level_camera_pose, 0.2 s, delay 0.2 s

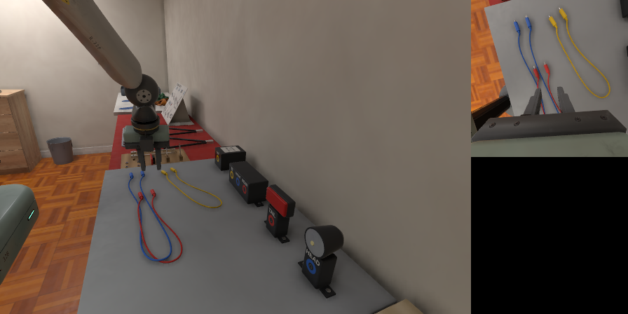R -233 295 641, -6 97 22, 97 0 25, 32. Base. Camera 424, 2 37 93, 100 -4 0
R442574410494597522597500525032 B500500500

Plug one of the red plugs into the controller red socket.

R439590419486596524587500549031
